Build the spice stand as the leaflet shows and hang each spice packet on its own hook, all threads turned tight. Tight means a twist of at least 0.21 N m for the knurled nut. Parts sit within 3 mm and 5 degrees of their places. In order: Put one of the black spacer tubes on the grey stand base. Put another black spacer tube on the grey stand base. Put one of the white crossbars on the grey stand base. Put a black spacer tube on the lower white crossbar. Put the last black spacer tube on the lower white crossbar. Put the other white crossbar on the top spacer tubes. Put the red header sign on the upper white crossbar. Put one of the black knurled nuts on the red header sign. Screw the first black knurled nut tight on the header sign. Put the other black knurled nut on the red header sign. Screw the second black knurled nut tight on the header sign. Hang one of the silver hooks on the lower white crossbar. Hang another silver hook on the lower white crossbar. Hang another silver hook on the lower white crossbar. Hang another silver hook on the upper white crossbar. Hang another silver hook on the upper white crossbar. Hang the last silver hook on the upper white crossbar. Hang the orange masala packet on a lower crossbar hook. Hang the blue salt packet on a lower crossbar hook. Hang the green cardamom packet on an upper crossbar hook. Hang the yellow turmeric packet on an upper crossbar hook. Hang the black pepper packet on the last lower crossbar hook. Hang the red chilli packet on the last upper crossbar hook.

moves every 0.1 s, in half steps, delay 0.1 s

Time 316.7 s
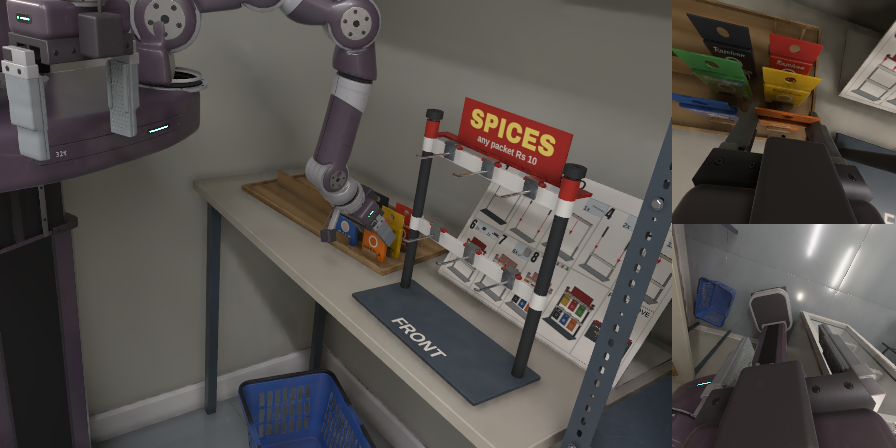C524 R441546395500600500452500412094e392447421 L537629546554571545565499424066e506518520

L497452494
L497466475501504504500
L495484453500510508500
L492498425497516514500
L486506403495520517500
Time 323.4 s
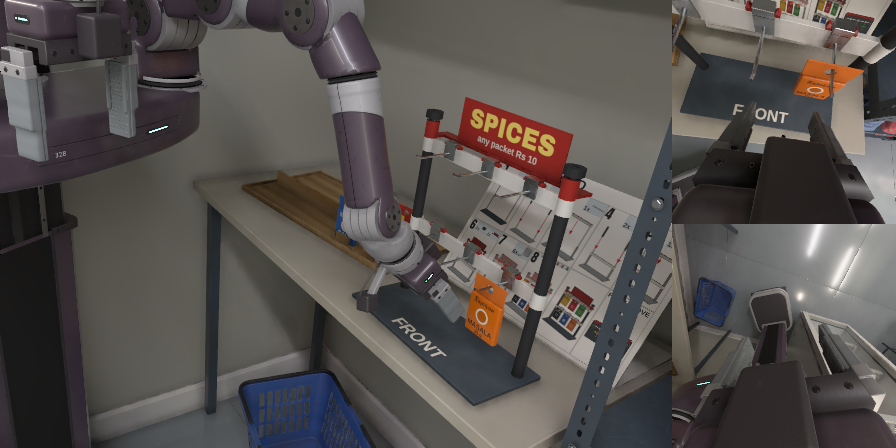C524 R440546395500600500452500412094e392447421 L550621463557574535553500415080e496514460

L448518600500494508500
L452514601499494507500
Re501502499 L452510604499496507500e529492553
L455508604499496507500
L460504604497494506500
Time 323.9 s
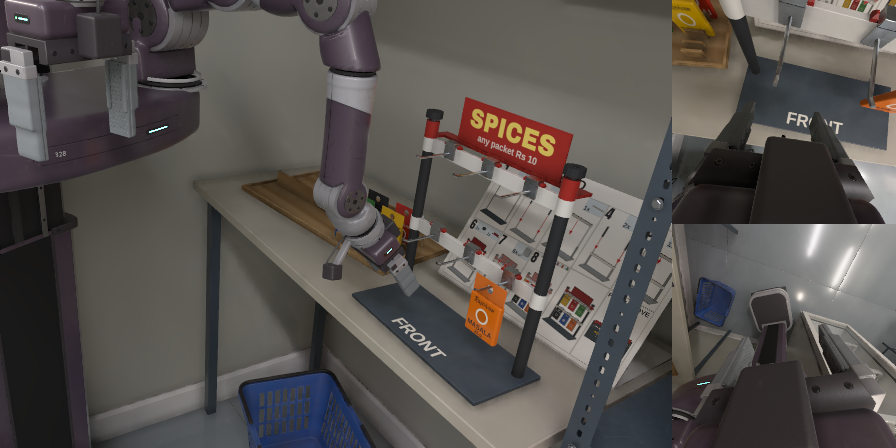C524 R440546395500600500452500412094e392447421 L536625491550579537556503417080e502511474

L462502605497494506500
L462498605497494506500
L465496605497494506500
L466494604496494504500
L469494604494494503500
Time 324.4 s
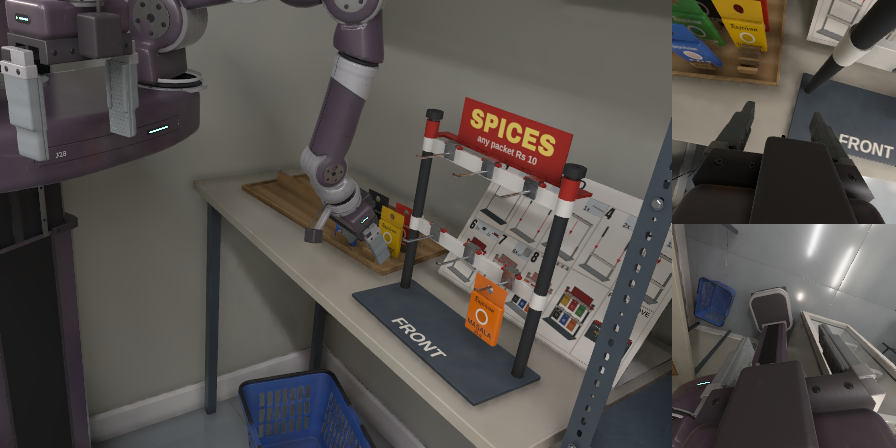C524 R440546395500600500452500412094e392447421 L527625519544582536560504420080e507509500

L469492604496494501500
L469490604496496501500
L472490604496496501500
L472492601496494501500
L479492582496496501500
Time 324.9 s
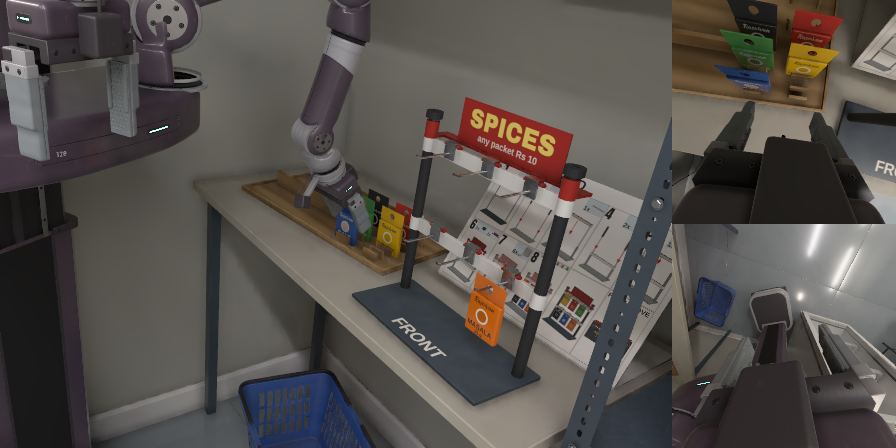C524 R440546395500600500452500412094e392447421 L519624548540585534563501422080e501506533

L485492558497498500500
L492494528
L496496507
L499498499
hold
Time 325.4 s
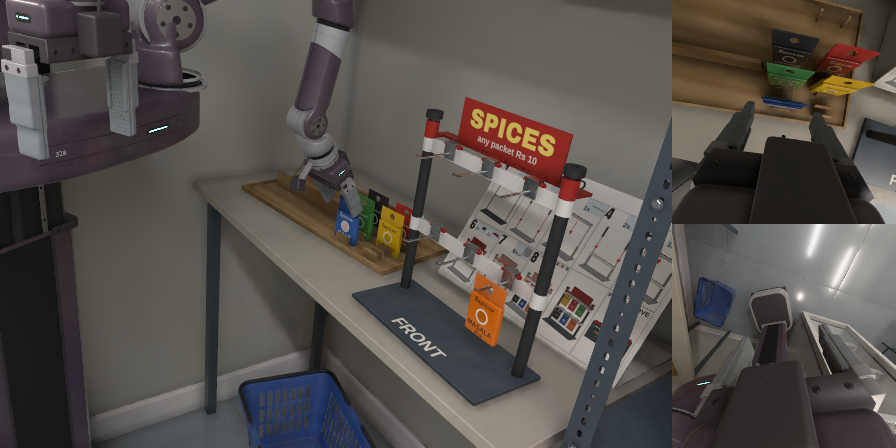C524 R440546395500600500452500412094e392447421 L517623559540586533564500423080e497505542

hold
hold
L500498497
hold
hold
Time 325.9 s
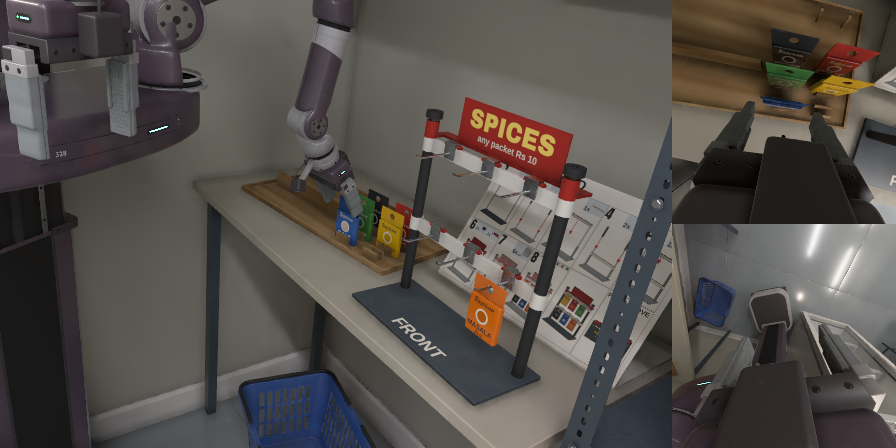C524 R440546395500600500452500412094e392447421 L517623559540586533564500423080e497505541

hold
L503508503500498500500
L507522510
L513532515
L516536515
